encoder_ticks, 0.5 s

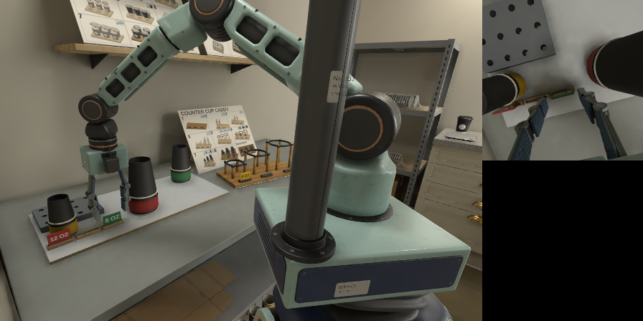R joints -47 53 23 83 -29 46 45, 318 521 71, 7 4 -100, 60 -80 1, 63. Torso joints 393. Camera -369 276 445, 93 -16 -33, -16 -99 4
1511,2653,2311,2996,1715,2566,2558,63,393

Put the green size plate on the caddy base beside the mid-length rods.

1507,2674,2303,2985,1710,2553,2558,63,393
